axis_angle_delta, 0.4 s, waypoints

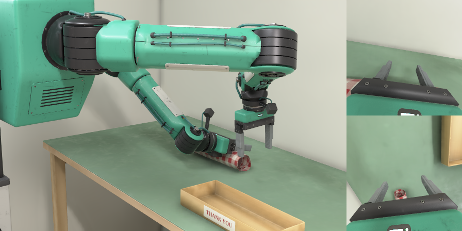R 605 -277 111, 7 -1 -100, -99 11 -7, 95. L 726 -103 54, 96 -12 -24, -12 -99 1, 70. Base. Camera -565 -1323 611, 62 75 -25, 77 -63 1

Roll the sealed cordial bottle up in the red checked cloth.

right position: 0.1 0.4 0.0
left position: 0.6 0.1 1.0; rotation: 0.80 0.23 0.55 0.4
base: 0.0 -0.1 0.0
